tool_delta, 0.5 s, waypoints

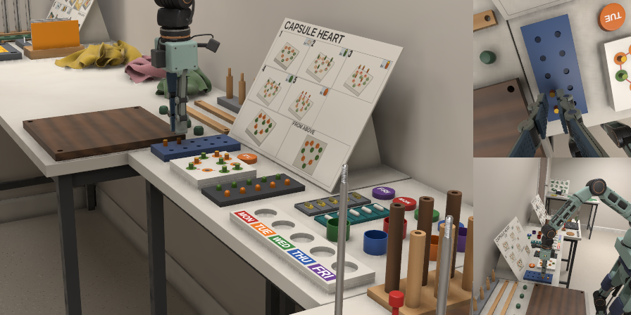R -127 471 1641, 1 100 0, 46 0 -89, 16. Base. Camera 535, 0 32 95, 100 0 0

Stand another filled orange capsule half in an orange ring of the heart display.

R500500517500500500500 B500500500
